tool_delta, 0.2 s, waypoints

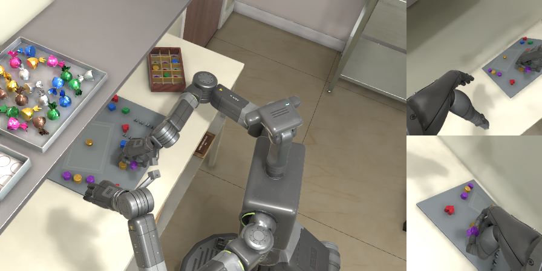R -63 1425 985, 0 100 0, -99 0 16, 11, tips 17 28 106, 17 65 108, 6 44 67, -10 42 59, -22 40 54. L -110 1229 714, -1 98 18, 83 11 -54, 96, tips 15 12 123, 21 -106 124, 4 -106 125, -13 -107 122, -28 -104 102. Base. Camera 1495, 11 77 62, 99 -13 0

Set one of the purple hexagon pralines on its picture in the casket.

R460500488500500506497t500502499i500497499m500500500r500500500l500500500 L500500500500500500500 B500500500
